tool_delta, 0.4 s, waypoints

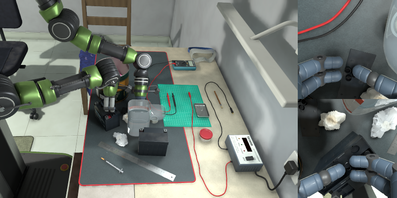R -104 776 780, 0 100 -8, -3 -8 -100, 6, tips 0 -12 129, 12 12 131, -12 10 130. L 19 855 859, 0 100 0, 0 0 -100, 14, tips 0 16 130, 12 -15 130, -12 -15 131. Base. Camera 862, 5 67 74, 100 -7 0

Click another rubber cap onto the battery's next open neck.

R501498500498498500506t500497500i500503500m500504501 L500500503500500500501t500501500i500500500m500499500 B500500500
